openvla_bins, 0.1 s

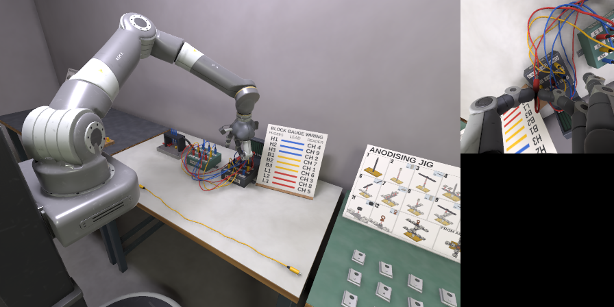R 47 6 1035, -4 81 58, -34 -56 76, 5, tips 0 -17 158, 30 96 176, 0 11 161, -30 95 177. Camera 667, 4 -87 -49

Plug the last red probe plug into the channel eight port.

126 126 132 129 150 122 0 128 128 128 128 128 128 128 128 128 128 128 128
